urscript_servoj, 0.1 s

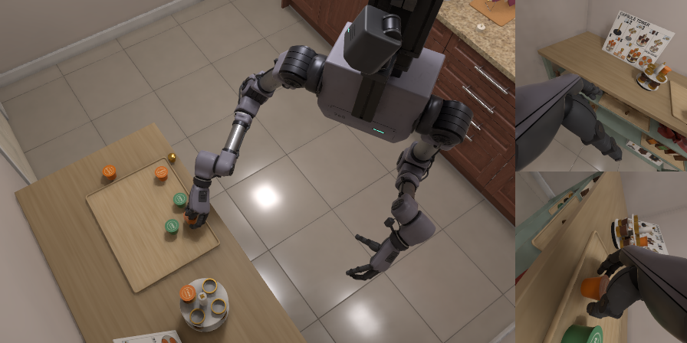R joints -22 31 103 30 -31 -51, 408 -436 39, 40 -41 -82, 71 71 -1, 57, tips 15 11 124, 24 83 125, 5 83 125, -11 40 66, -27 38 59. L joints -17 -3 140 26 -86 37, 357 142 208, -2 -72 -69, -95 -20 23, 96, tips 15 12 123, 26 -105 124, 5 -106 125, -16 -106 122, -40 -102 103. Torso joints 713. Base. Camera 957 63 1614, -45 -20 -87, -44 90 2
servoj([-0.3785, 0.5335, 1.8028, 0.5186, -0.5405, -0.8918]) # right
rq_move(103) # right
set_thumb([0.015, 0.011, 0.124]) # right
set_index([0.024, 0.083, 0.125]) # right
set_middle([0.005, 0.083, 0.125]) # right
set_ring([-0.011, 0.040, 0.066]) # right
set_little([-0.027, 0.038, 0.059]) # right
servoj([-0.2973, -0.0514, 2.4509, 0.4460, -1.5060, 0.6485]) # left
rq_move(0) # left
set_thumb([0.015, 0.012, 0.123]) # left
set_index([0.026, -0.105, 0.124]) # left
set_middle([0.005, -0.106, 0.125]) # left
set_ring([-0.016, -0.106, 0.122]) # left
set_little([-0.040, -0.102, 0.103]) # left
set_torso([0.713])
set_base([0.000, 0.000, 0.0000])

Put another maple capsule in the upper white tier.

rq_move(123) # right
set_thumb([0.015, 0.016, 0.124]) # right
set_index([0.024, 0.078, 0.125]) # right
set_middle([0.005, 0.078, 0.125]) # right
set_ring([-0.012, 0.040, 0.065]) # right
servoj([-0.2979, -0.0507, 2.4509, 0.4468, -1.5045, 0.6485]) # left
set_base([0.000, 0.000, 0.0003])
